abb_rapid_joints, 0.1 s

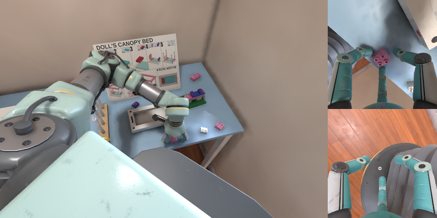R joints -9 14 -50 30 -142 49 95, -93 -237 426, -54 12 -84, 23 97 -1, 60, tips 0 -38 147, 33 19 147, -33 19 147. L joints 66 41 -104 117 -146 87 97, 370 181 801, 0 0 -100, 77 64 0, 50, tips 0 33 146, 28 -17 147, -28 -16 147. Torso joints 433. Base. Head 34 54. Camera 84 41 1459, 49 33 -81, 56 -83 0
T_ROB_R: MoveAbsJ [-9.1,14.5,-50.0,30.3,-142.1,49.3,94.5], vmax, fine, tool0;
T_ROB_R: g_MoveTo 59.9;
T_ROB_R: Set_thumb [0.0,-37.6,146.8];
T_ROB_R: Set_index [33.0,19.0,146.8];
T_ROB_R: Set_middle [-33.0,19.0,146.8];
T_ROB_L: MoveAbsJ [66.5,41.2,-104.1,116.7,-146.0,87.1,97.0], vmax, fine, tool0;
T_ROB_L: g_MoveTo 49.7;
T_ROB_L: Set_thumb [0.0,33.1,146.4];
T_ROB_L: Set_index [28.3,-16.7,146.6];
T_ROB_L: Set_middle [-28.1,-16.4,146.7];
Set_torso [433.4];
Set_base [0.0,0.0,0.0];
Set_head [34.0,53.8];

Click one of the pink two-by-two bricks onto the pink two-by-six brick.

T_ROB_R: g_MoveTo 60.2;
T_ROB_R: Set_thumb [0.0,-38.1,146.7];
T_ROB_R: Set_index [33.1,18.6,146.9];
T_ROB_R: Set_middle [-33.1,18.6,146.9];
T_ROB_L: MoveAbsJ [66.4,41.2,-104.1,116.7,-146.1,87.0,97.1], vmax, fine, tool0;
T_ROB_L: g_MoveTo 39.3;
T_ROB_L: Set_thumb [0.0,25.6,146.3];
T_ROB_L: Set_index [21.8,-12.7,146.6];
T_ROB_L: Set_middle [-21.1,-12.4,146.7];
Set_base [-0.2,0.1,0.0];
